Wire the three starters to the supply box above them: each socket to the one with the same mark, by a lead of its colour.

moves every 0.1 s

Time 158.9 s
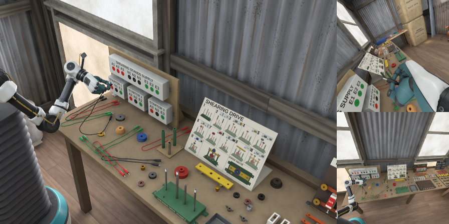C536 R426740637586546520524499403002t518534606i519557608m507545563r490543556l478542551e345771604

R510526508498494507500l501499501
R510532510497492510500m500499501
R511540513495490513500
R510543515494488514500t500504498
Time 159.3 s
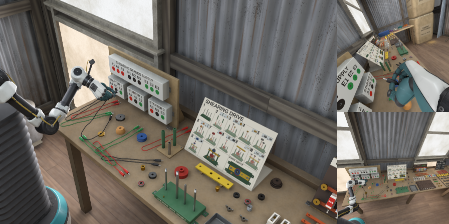C536 R430753641578557526533498406002t518534606i519557608m507544564r490542557l479541552e345772601

R509543517494488514500t500505498i501494497l500501499
R508542519495487513500t500506498m500501499r500501499
R508542522495487513500t501507497i501493496
R507543526495486512500t501508496i501492495
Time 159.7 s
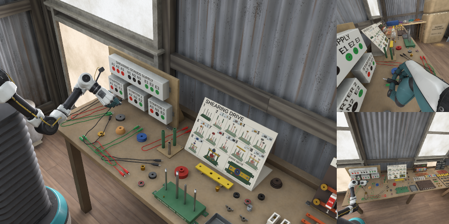C536 R433774650557575534552499414002t518535606i519557608m507545563r490543556l478542551e344773601

R506543531496486511500t501509496
R506541535497486510500
R507536537497486509500
R512527534498489506500
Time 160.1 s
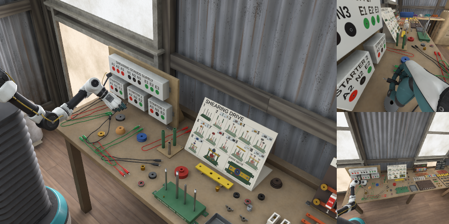C536 R436791664539583540567504426002t518535606i518557608m507545563r490543556l478542551e343772609

R516517531499493504500
R518507525
R515502519
R508499510
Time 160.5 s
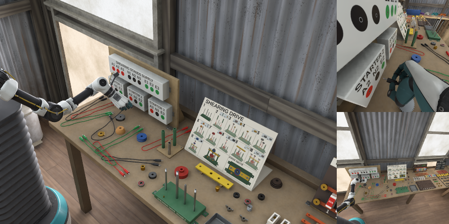C536 R443795674535584540570505429002t518535606i518557608m507545563r490543556l478542551e346766620

R502497503t501507496i502493496
R499497500500500500500t501504498i501495498m500500499r499500499
Ri501496498m500499500r499500500
hold
